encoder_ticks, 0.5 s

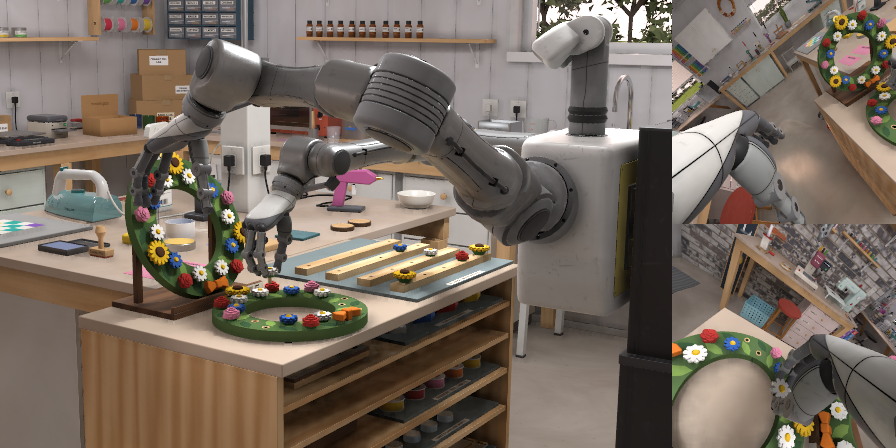R joints 87 31 -75 95 90 -51 2, 630 123 960, 0 -1 -100, 19 98 -1, 23, tips 15 31 134, 26 71 135, 6 70 135, -11 47 60. L joints 34 117 -22 120 100 -57 33, 523 498 1152, 0 0 -100, -100 0 0, 104, tips 9 10 133, 25 -112 135, 6 -113 135, -11 -113 131. Torso joints 665. Base. Camera -546 1704 1421, 53 -82 -19, -84 -54 1
3036,2401,1196,3123,3068,1468,2067,23,15,31,134,26,71,135,6,70,135,-11,47,60,2440,3381,1796,3416,3182,1404,2423,104,9,10,133,25,-112,135,6,-113,135,-11,-113,131,665,0,0,2048

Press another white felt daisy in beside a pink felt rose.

3063,2279,1169,3085,2990,1489,2182,8,17,63,121,23,55,130,6,54,128,-11,46,60,2441,3380,1798,3416,3182,1401,2424,104,9,10,133,25,-112,135,7,-113,135,-11,-113,131,664,0,0,2048
